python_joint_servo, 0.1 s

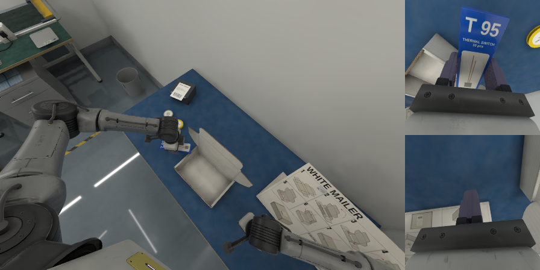R joints 54 42 -104 136 44 -85 124, 245 -141 147, 0 0 -100, 41 91 0, 0. L joints 50 56 -85 113 57 -73 -8, 394 274 118, 0 0 -100, 93 36 0, 49. Torso joints 493. Base. Camera 213 30 820, 37 21 -90, 48 -88 0
right.servo_j([0.949, 0.736, -1.818, 2.376, 0.771, -1.478, 2.164])
right.gripper.move(0.000)
left.servo_j([0.870, 0.981, -1.486, 1.970, 1.001, -1.270, -0.139])
left.gripper.move(0.049)
torso.move(0.493)
base.move(0.000, 0.000, 0.000)

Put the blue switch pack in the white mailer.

left.servo_j([0.878, 0.896, -1.516, 2.008, 0.959, -1.321, -0.182])
left.gripper.move(0.046)
